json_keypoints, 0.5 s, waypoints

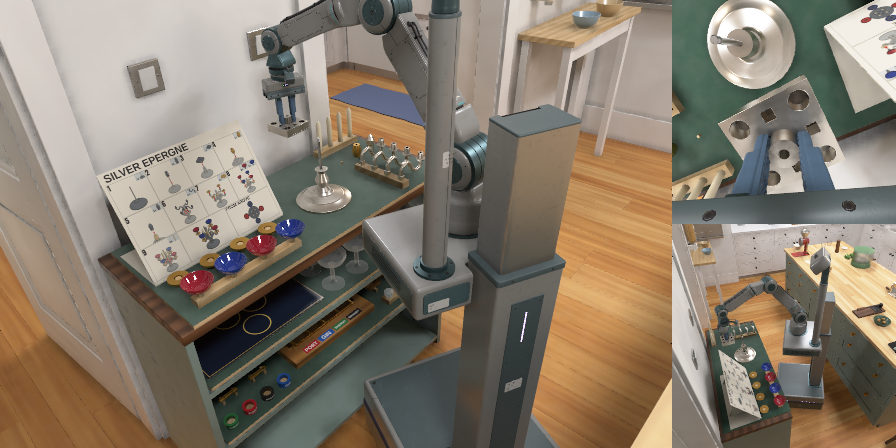R 558 285 256, 1 0 -100, -8 100 0, 24. Base. Camera -857 610 839, 79 -25 -55, -34 -94 -7
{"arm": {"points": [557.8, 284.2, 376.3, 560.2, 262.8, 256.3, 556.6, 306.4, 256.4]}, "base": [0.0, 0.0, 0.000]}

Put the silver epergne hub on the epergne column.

{"arm": {"points": [474.5, 225.3, 394.8, 474.9, 215.2, 274.8, 474.0, 235.7, 274.8]}}
